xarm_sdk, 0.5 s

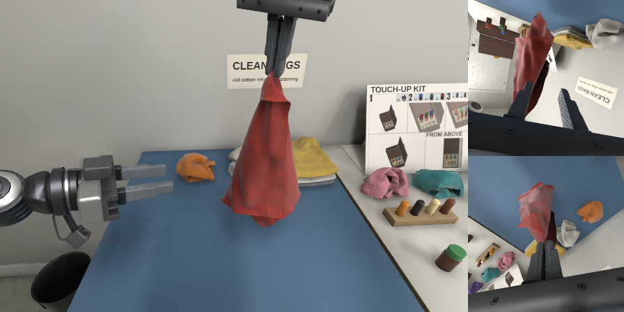R 477 -100 481, 21 0 -98, 51 86 11, 2. L 447 92 302, 36 -91 -21, 93 37 0, 41. Base. Head -5 35. Camera 128 -8 567, 82 -7 -57, -9 -100 0
right.set_servo_cartesian([476.6, -100.4, 480.7, 173.9, 10.5, 148.4])
right.set_gripper_position(19)
left.set_servo_cartesian([447.0, 91.8, 302.0, 179.8, 77.9, 111.6])
left.set_gripper_position(315)
base.move(0.0, 0.0, 0.0)
head.move(-5.0, 35.0)

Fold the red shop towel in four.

right.set_servo_cartesian([476.6, -100.4, 480.8, 173.8, 10.5, 148.3])
right.set_gripper_position(16)
